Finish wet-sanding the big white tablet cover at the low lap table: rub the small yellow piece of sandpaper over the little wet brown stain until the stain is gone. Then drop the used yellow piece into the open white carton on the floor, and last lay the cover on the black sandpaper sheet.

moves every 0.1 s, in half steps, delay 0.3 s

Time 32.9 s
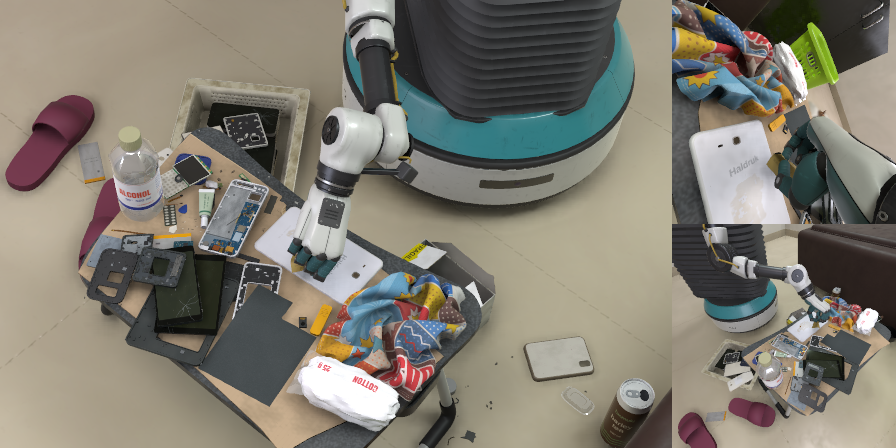C553 R498857491468595501496500400000t517539606i519552607m507545565r490542558l479541552e520797593

hold
R491510527
R483526550
R489532548t501504498
R497526532t501504499
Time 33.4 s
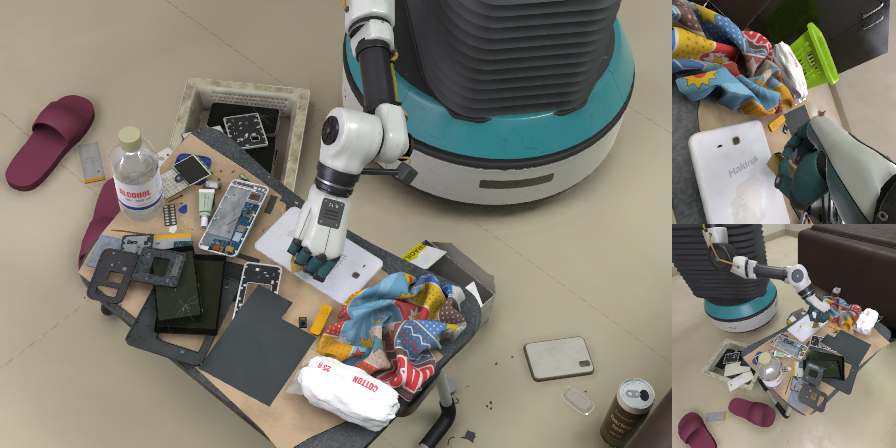C553 R497858493468595501496500400000t517539606i519552607m507545565r490542558l479541552e519796594

R501514528
R502502530
R502496530
R501496532
R501496532
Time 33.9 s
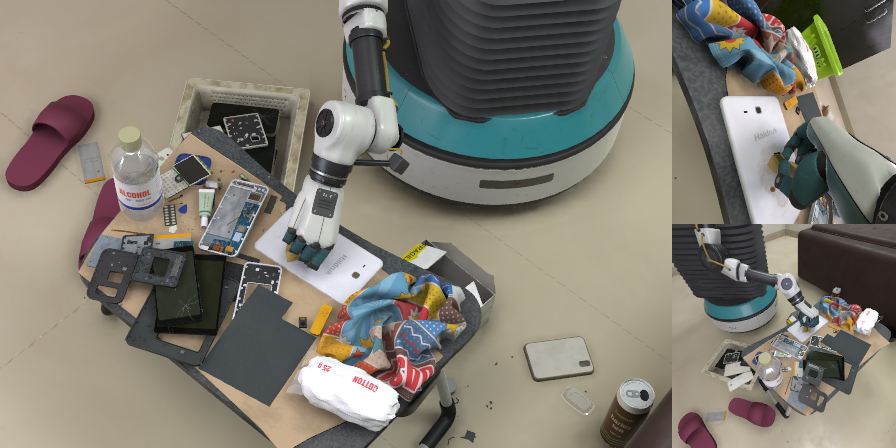C553 R496864503468595501496500400000t517539606i519553608m507545565r490542558l479541552e518796603

R501496532
R500496530
R501496528
R501496512
R499496493
